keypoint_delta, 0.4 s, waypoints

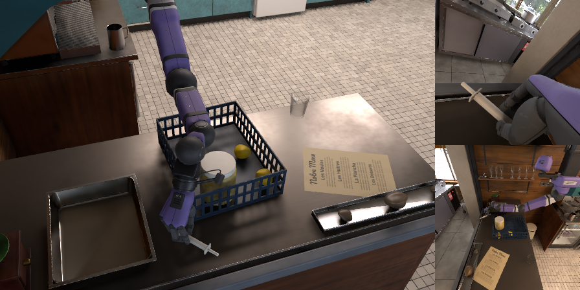R -70 934 668, 12 99 -7, -42 -2 -91, 11, tips 15 31 121, 24 58 122, 7 56 123, -8 28 65, -17 31 57. Base. Camera 1008, 1 67 74, 100 -1 0

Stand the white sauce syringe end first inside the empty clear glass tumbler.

R657469559453502473479497490t501512496i499496499m499493497r500500500l501499501 B500500500
